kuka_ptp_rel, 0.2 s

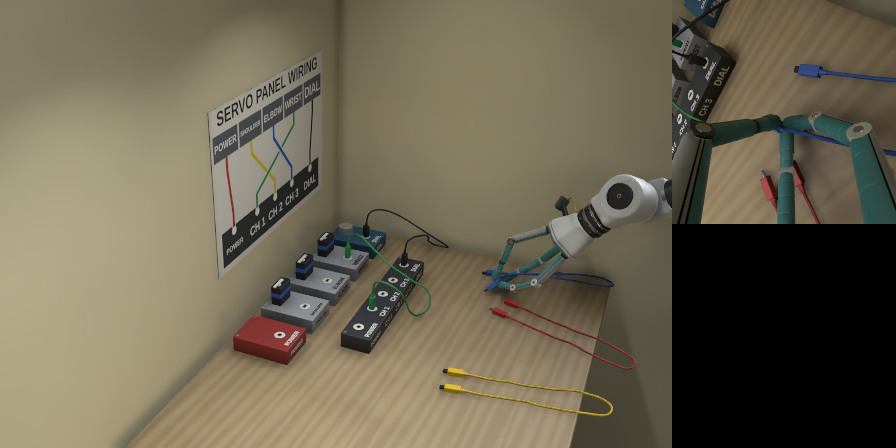R joints 74 127 -93 109 -51 18 -38, 428 -650 788, 68 -9 -72, -72 9 -69, 3, tips 0 -10 201, 6 2 199, -4 6 199. Torso joints 169. Base. Camera 459 718 1587, 19 -87 -46, -98 -22 1

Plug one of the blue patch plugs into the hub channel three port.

PTP_REL {A1 -1.54, A2 -0.32, A3 2.13, A4 1.87, A5 -0.47, A6 -0.31, A7 1.20}
GRIP(0.0)
